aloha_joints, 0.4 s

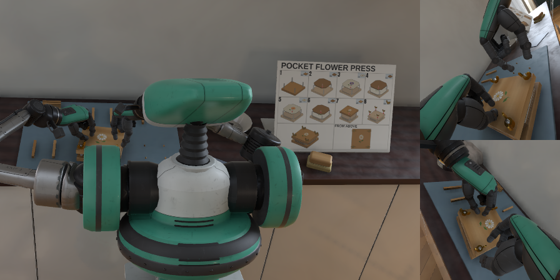R joints 85 10 -66 101 48 -83 51, 496 145 99, -9 12 -99, 85 52 -1, 15, tips 15 26 124, 15 68 126, 6 44 74, -10 40 66, -22 39 60. L joints 109 80 -104 105 141 -35 -64, 554 238 71, 22 -33 -92, -50 77 -40, 0, tips 15 -37 124, 16 -58 126, 6 -44 74, -10 -40 66, -22 -39 59. Torso joints 129. Base. Camera -918 218 1184, 78 -19 -60, -15 -98 12
[1.908, 1.397, -1.815, 1.839, 2.453, -0.603, -1.123, 0.00, 0.015, -0.037, 0.124, 0.016, -0.058, 0.126, 0.006, -0.044, 0.074, -0.010, -0.040, 0.066, -0.022, -0.039, 0.059, 1.477, 0.179, -1.158, 1.764, 0.844, -1.444, 0.894, 0.16, 0.015, 0.026, 0.124, 0.015, 0.068, 0.126, 0.006, 0.044, 0.074, -0.010, 0.040, 0.066, -0.022, 0.039, 0.060, 0.129, 0.000, 0.000, 0.000]

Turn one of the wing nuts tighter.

[1.892, 1.392, -1.822, 1.831, 2.466, -0.597, -1.148, 0.23, 0.014, -0.013, 0.127, 0.016, -0.058, 0.125, 0.006, -0.044, 0.074, -0.010, -0.040, 0.066, -0.021, -0.039, 0.059, 1.474, 0.164, -1.166, 1.746, 0.831, -1.432, 0.896, 0.15, 0.015, 0.025, 0.124, 0.015, 0.068, 0.126, 0.006, 0.044, 0.074, -0.010, 0.040, 0.067, -0.021, 0.039, 0.060, 0.129, 0.000, 0.000, 0.000]
